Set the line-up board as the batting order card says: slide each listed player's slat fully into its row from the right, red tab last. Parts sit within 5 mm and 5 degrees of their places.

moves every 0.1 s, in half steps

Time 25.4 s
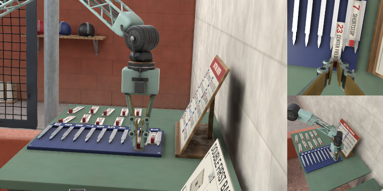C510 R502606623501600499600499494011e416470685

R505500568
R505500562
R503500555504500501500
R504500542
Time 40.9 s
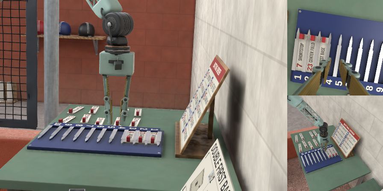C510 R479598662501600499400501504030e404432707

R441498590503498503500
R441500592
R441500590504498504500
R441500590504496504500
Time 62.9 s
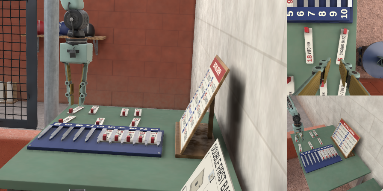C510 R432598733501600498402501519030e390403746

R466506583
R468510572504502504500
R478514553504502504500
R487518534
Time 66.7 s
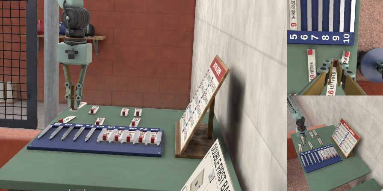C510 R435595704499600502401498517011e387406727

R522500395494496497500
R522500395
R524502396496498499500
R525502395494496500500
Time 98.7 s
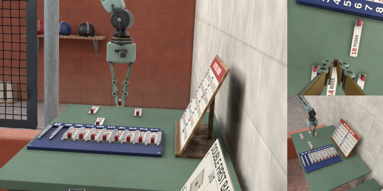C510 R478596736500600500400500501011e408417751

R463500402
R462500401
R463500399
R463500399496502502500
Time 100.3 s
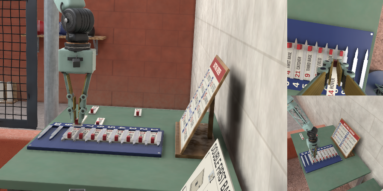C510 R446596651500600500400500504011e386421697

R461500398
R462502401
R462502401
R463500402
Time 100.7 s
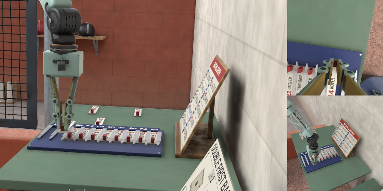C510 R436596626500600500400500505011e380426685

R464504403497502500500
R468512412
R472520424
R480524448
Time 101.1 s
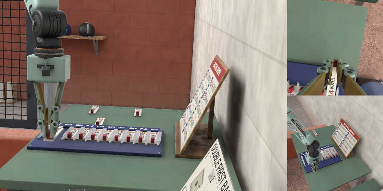C510 R429598607500600501400500506011e375432673

R489524468
R497520486
R500516497
R502508504497500500500
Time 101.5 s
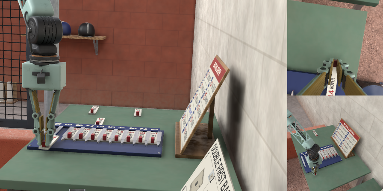C510 R428602602500600499400500506011e375436670

R501502501
hold
hold
R500504506
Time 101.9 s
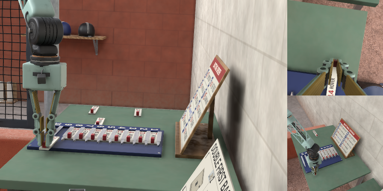C510 R428603602500600498400500506011e375436670

R499510510
R499514516
R501514520
R502510524
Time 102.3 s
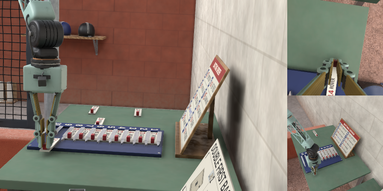C510 R428605605500600498400500506011e376436671

R502504530
R503502535
R503502541
R503504547501500501500
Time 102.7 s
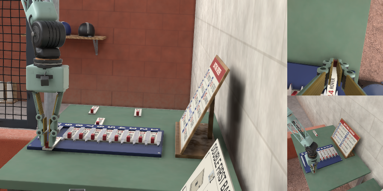C510 R428606613500600498400500506011e378433674

R503504555503500500500
R503502561503500500500
R505502565503500500500
R505502568
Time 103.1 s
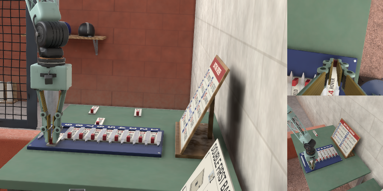C510 R429606624501600499400501506011e379429680

R504502566
R505500562
R505500556
R504500542
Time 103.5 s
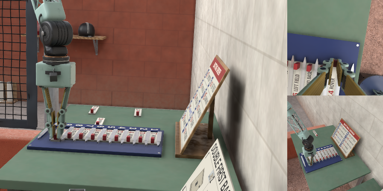C510 R430607640500600499400500506011e382425687

R501500531
R501500520
R500500514
hold
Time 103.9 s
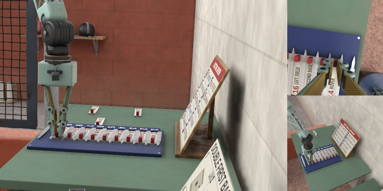C510 R430607645500600500400500506011e382424690

R500500503
R500500503503500500500
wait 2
R501500501501500501519
R500500500
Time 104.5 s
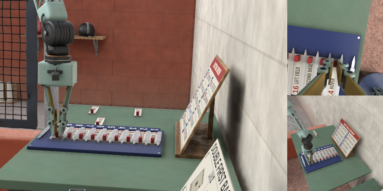C510 R430607645500600500400500506011e383424690

hold
hold
hold
hold
hold
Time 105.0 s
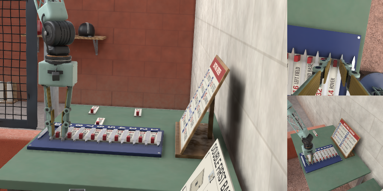C510 R430607645500600500400500506030e383424689

hold
R500492500
R500482500
R501472501
R504468504
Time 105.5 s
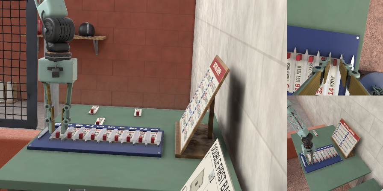C510 R430604645500600500400500506030e381421691

R510470518
R520476538
R532486557500498500500
R540496571
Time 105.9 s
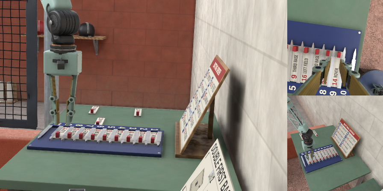C510 R434598652500600500400500506030e382417698

R546500582500498500500
R550500590
R550498593501498499500
R552500593503496500500
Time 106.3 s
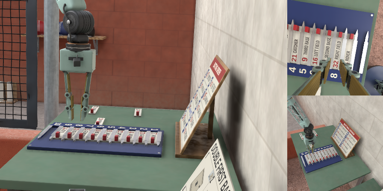C510 R443598669500600499400500505030e389416710

R551500592
R550502590503498500500
R544504582
R539510570503498497500
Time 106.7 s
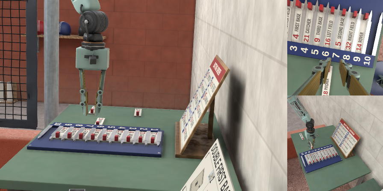C510 R455598691499600499400499503030e397416722

R529516551
R518516533
R508516515
R502512504
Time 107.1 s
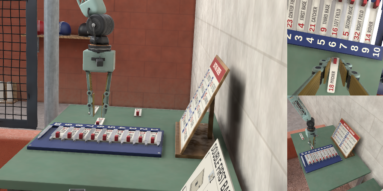C510 R460601699500600499400500502030e401418726

R500506500
hold
hold
R500512500
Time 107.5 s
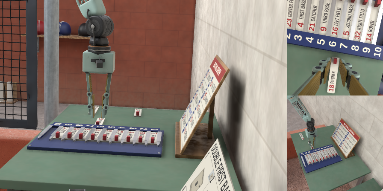C510 R460602699500600500400500502030e401418726

R500524500
R500530500
R499526499
R499518499
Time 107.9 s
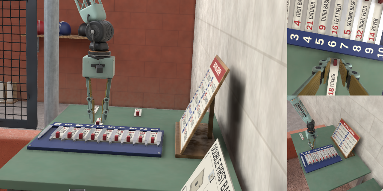C510 R460607699500600500400500502030e404422724

R500514500500500500470
hold
R500504500
hold
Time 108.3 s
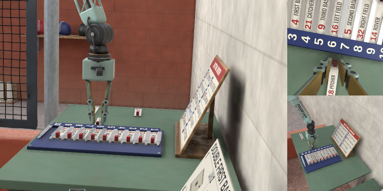C510 R460610699500600500400500502025e405423724

hold
hold
hold
hold
R500490500
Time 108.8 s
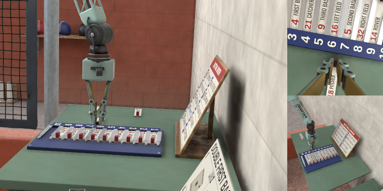C510 R460610699500600500400500502011e405423724

R500480500
R500466500
R498460496
R492456482
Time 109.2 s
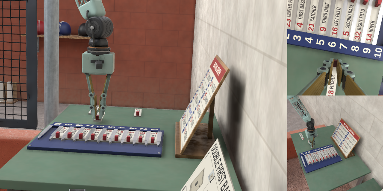C510 R459602699500600500400500502011e401419725

R485458464
R474468443
R467480427
R463492413499502501500
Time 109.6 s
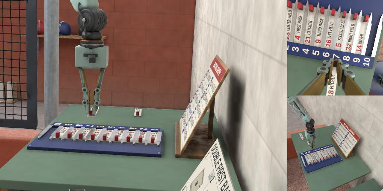C510 R453596685500600501400500502011e394415719

R459498406
R457500405
R456500404
R457500405494502500500
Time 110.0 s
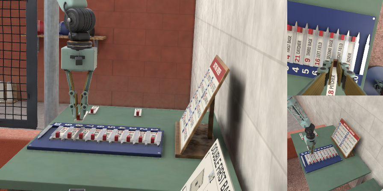C510 R445596667500600501400500503011e388416707

R459500404
R459500404496502502500
R456502404
R457502405
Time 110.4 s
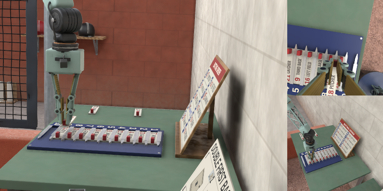C510 R435596643500600501400500504011e381419695

R457500405
R457500405496502502500
R459500406
R459502406
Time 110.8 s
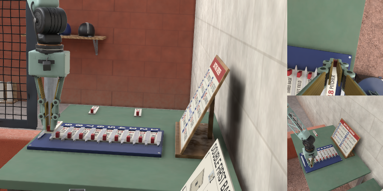C510 R427596625500600500400500505011e375423683

R460506408496502499500
R465512418496502499500
R471520432
R480524454
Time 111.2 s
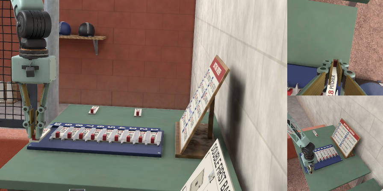C510 R418599605500600500400500506011e369428672

R489524471
R495520487
R500514497
R500506503
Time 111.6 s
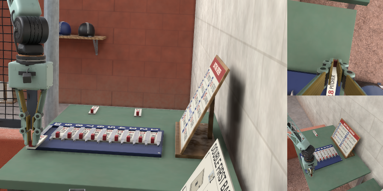C510 R417603603500600498400500506011e369432669

hold
hold
hold
R500504506
R500510511
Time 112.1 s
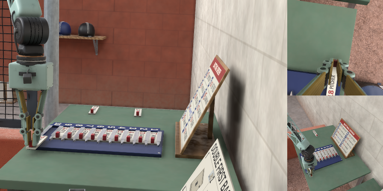C510 R417603604500600498400500506011e370432670

R502514516
R501514520
R501510523
R501504528
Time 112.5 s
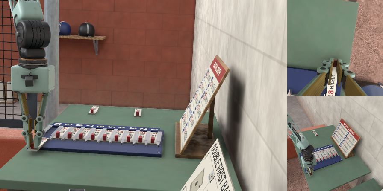C510 R417606608500600498400500506011e371432671

R501502534
R503502541
R504502548501500501500
R505504554
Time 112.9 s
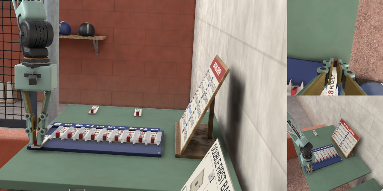C510 R418606618500600498400500506011e372429675

R505502559503500500500
R503502564503500500500
R504502569503500500500
R505500568
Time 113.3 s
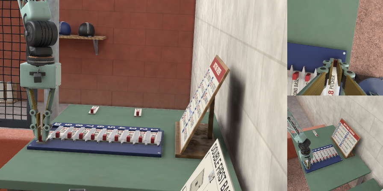C510 R419607630500600499400500506011e375424681

R505500562
R503500555
R501500542
R502500530
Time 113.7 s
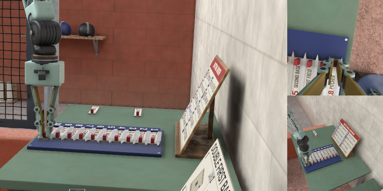C510 R419607643500600499400500506011e377421687

R502500521
R500500514
R502500507503500500500
hold
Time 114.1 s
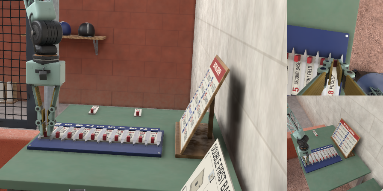C510 R420607645500600500400500506011e377420688

hold
R500500500500500500519
hold
hold
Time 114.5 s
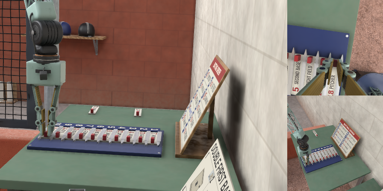C510 R420607645500600500400500506020e377420689

R499500499
hold
hold
hold
hold
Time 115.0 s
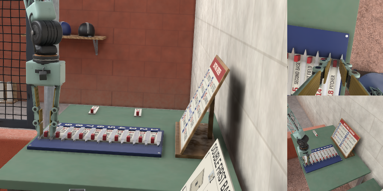C510 R419607645500600500400500506030e377420688

R500490500
R500478500
R500460500
R501446499500500500520
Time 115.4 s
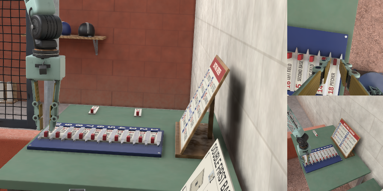C510 R420600645500600500400500506030e375417690

R500432500
R500422500501500501540
R500422500
R500428500
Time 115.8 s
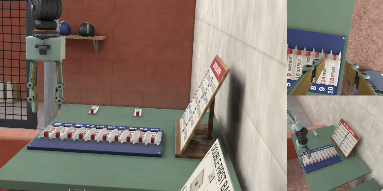C510 R420586645500600500400500506066e368408697

R500444500
R500462500
R500482500
R500496500
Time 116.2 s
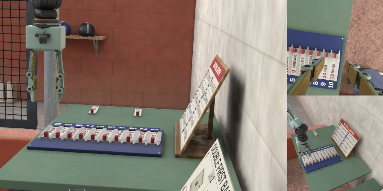C510 R419576645500600500400500506070e365404701

hold
hold
hold
hold
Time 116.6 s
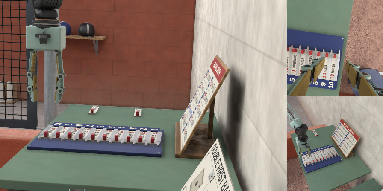C510 R419577645500600500400500506070e365404701

hold
hold
hold
hold
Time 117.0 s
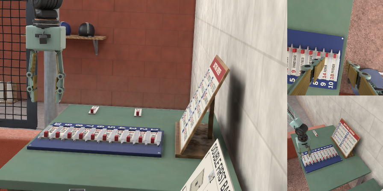C510 R419577645500600500400500506070e365404701

done
